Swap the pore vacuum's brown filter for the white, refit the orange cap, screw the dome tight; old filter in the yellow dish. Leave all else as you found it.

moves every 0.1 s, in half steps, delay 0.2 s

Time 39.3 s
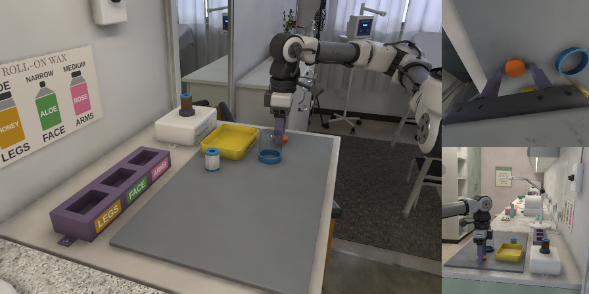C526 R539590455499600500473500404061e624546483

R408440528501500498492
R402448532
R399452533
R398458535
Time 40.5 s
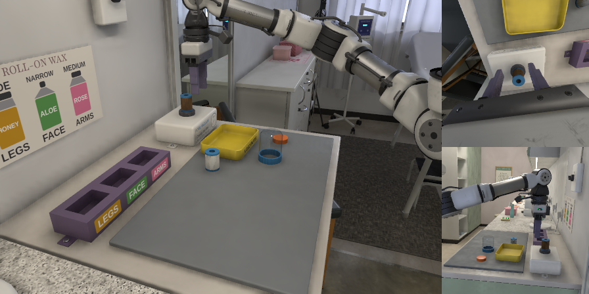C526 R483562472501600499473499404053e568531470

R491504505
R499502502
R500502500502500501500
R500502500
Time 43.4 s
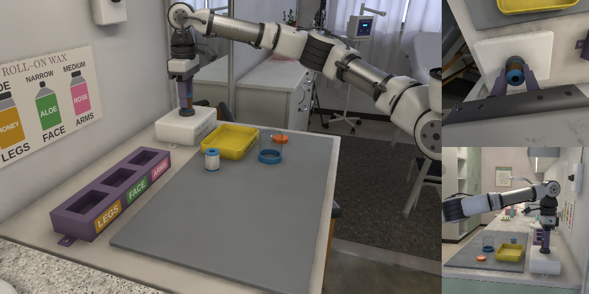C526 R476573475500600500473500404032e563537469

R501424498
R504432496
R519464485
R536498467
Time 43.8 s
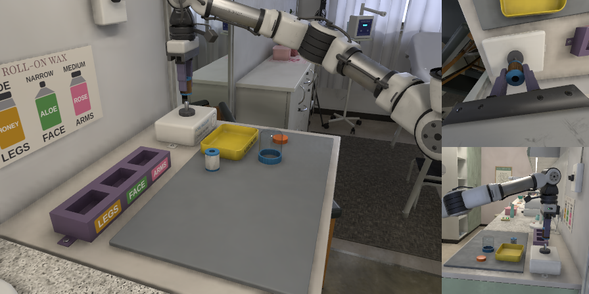C526 R476560474500600500473500404032e561531465

R557526448
R569542432
R576552426
R576558426
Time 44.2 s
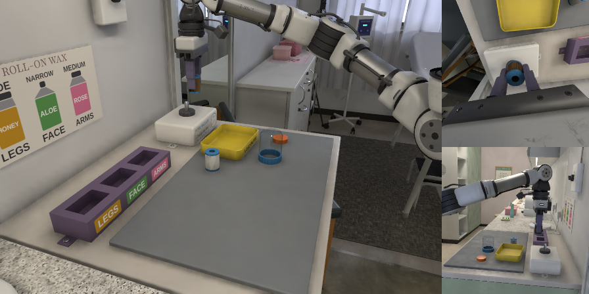C526 R484560467500600501473501404032e568529469

R575560430
R570560434e559518525
R554550449
R535540466
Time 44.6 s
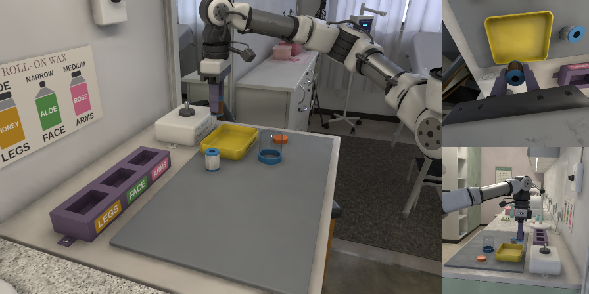C526 R499571453500600501473501404032e582534477

R515522483
R505510494
hold
hold
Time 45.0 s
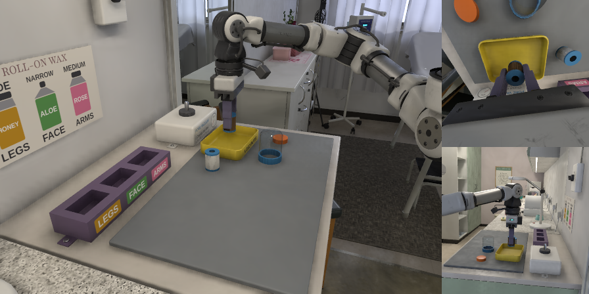C526 R505578447500600501473501404032e588536479

hold
R500514500
R500530500
R500546500
R500548500
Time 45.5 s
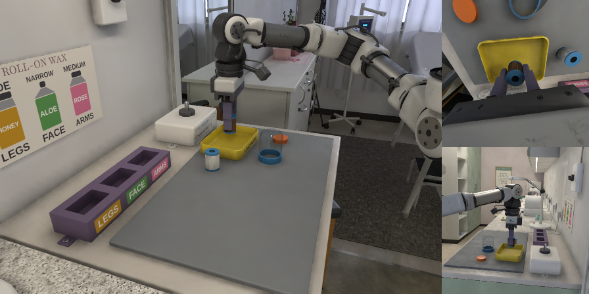C526 R506580447500600500473500404032e588536479

R500540500
R500526500
R500514500
R500506500
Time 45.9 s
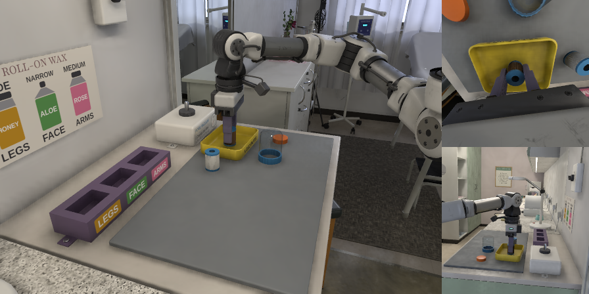C526 R505588447500600500473500404032e588541480

hold
hold
R500500500
hold
hold
hold
R500502500500500500521
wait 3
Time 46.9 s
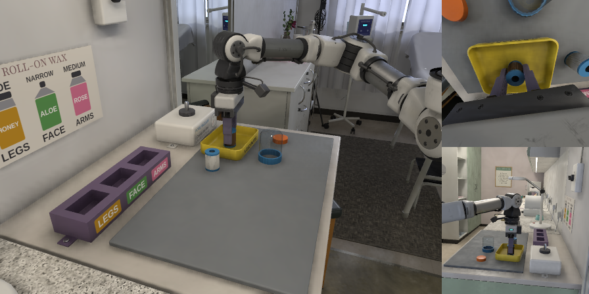C526 R505588447500600500473500404032e588541481

hold
hold
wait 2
R500484500
R500468500
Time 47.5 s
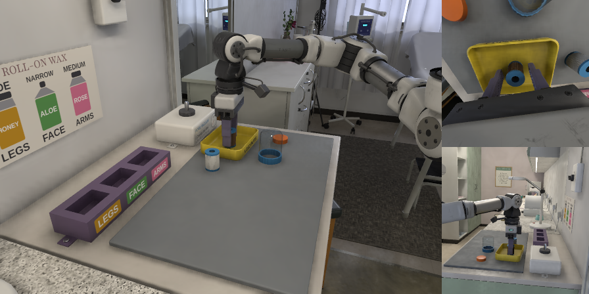C526 R505589447500600500473500404053e588541481

R498446499
R497434496
R490440475
R482462451
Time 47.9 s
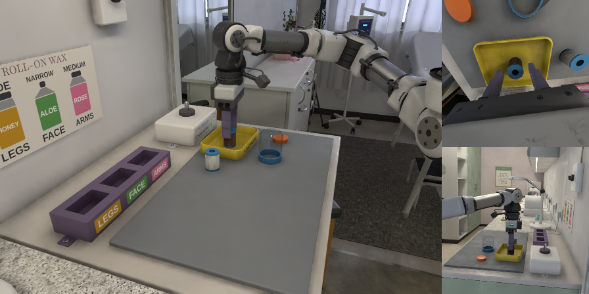C526 R505581447500600500473500404053e588539480

R471488423
R465504409
R464516402
R465520407
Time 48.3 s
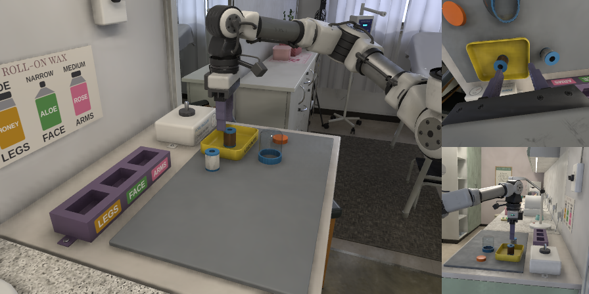C526 R501575436500600501473500404053e582534477

R473518429
R481514453
R491506478
R497502492
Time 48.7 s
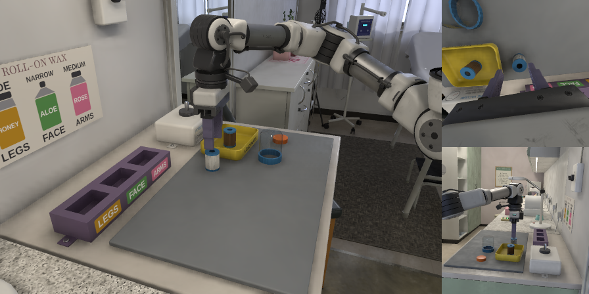C526 R495578419500600501473501404053e569533471

hold
R500500500
hold
R499506502
R502518505
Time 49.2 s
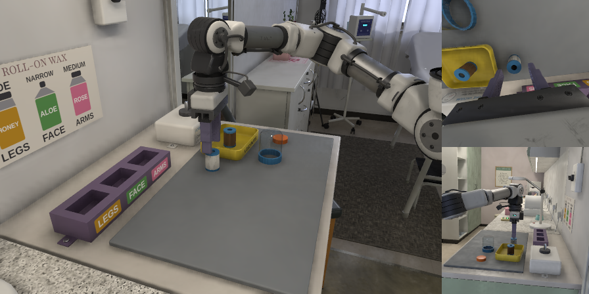C526 R495579417500600500473500404053e567533470

R504534506
R503546504
R502546501
R500536500
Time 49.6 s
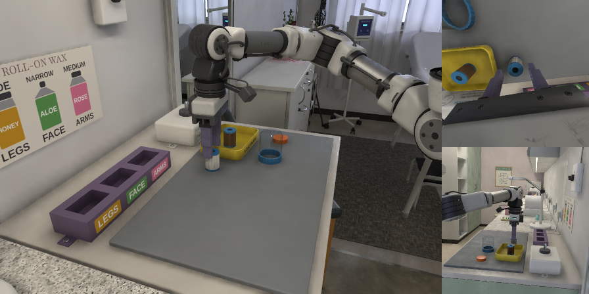C526 R495583418500600500473500404053e567535471

R500522500
hold
hold
hold
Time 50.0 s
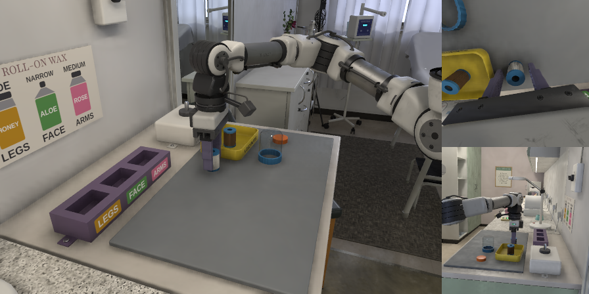C526 R495590418500600500473500404053e567538472

R500500500500500500460
R500500500500500500460
R500500500500500500460
hold
R500500500500500500460
R500500500500500500465
